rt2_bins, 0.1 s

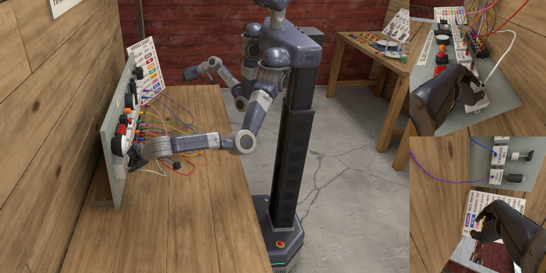R 423 -487 972, 32 -69 -64, 90 43 0, 13, tips 15 27 125, 15 66 125, 6 44 74, -10 41 66, -21 40 59. L 646 390 977, 69 1 -72, 0 100 1, 4, tips 17 -34 124, 17 -61 125, 7 -45 62, -10 -43 56, -22 -42 51. Base. Camera 423 1415 1733, -5 -85 -52, -100 6 0

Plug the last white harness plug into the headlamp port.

0 128 128 128 128 128 128 222 128 128 128 128 128 128 128 128 128 128 128 128 128 128 128 128 128 128 128 128 128 246 128 128 128 128 128 128 128 128 128 128 128 128 128 128 128 128 128 128
